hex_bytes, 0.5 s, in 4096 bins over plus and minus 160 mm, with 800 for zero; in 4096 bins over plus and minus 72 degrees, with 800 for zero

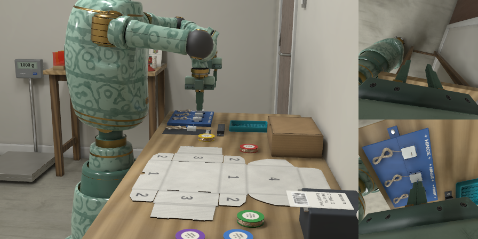R 79 378 1739, 0 100 0, 99 0 -13, 0. L 132 335 2026, -1 100 -1, 99 1 -15, 40. Base. Camera 1252, 0 24 97, 100 0 0

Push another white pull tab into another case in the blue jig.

80681784F800800800FFF800800800800800800A2E800800800
